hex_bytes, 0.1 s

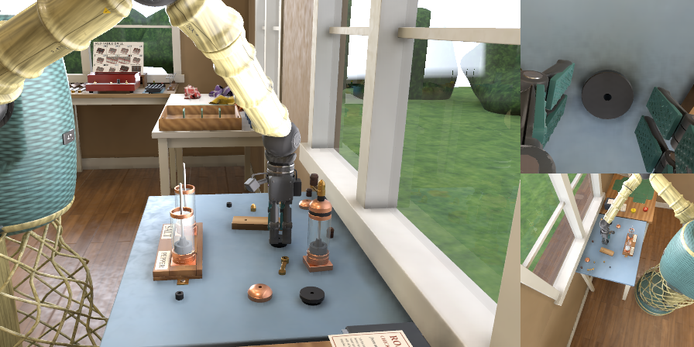R 51 473 1048, 0 100 -1, -3 1 100, 70. Base. Camera 1310, 0 30 95, 100 -1 0

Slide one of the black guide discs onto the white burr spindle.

80180081F800800800610800800800
